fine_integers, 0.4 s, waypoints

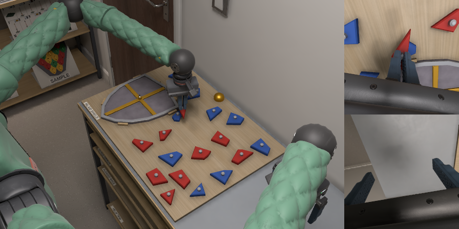R 622 -581 273, 0 0 -100, 0 100 0, 110. L 734 8 85, 1 0 -100, -90 43 -1, 6. Base. Camera 82 -834 1084, 42 58 -70, 81 -59 -1
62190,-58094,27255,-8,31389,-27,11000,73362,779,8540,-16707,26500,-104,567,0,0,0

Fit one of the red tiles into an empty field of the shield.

62162,-58141,27216,-9,31392,-15,11000,65337,7145,8622,-24173,20078,59,0,3,1,1
